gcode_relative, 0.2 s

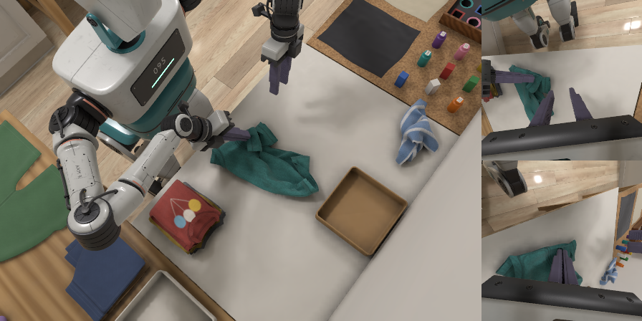R 371 15 34, 36 50 -79, 47 63 62, 2. L 404 163 132, 6 -25 -97, 5 97 -25, 40. Base. Camera 692 -330 1065, -26 25 -93, 85 52 -10

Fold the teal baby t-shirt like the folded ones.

T1 G91 G1 X-0.7 Y-0.8 Z-0.9 A0.0 B0.0 C0.0 S0.0
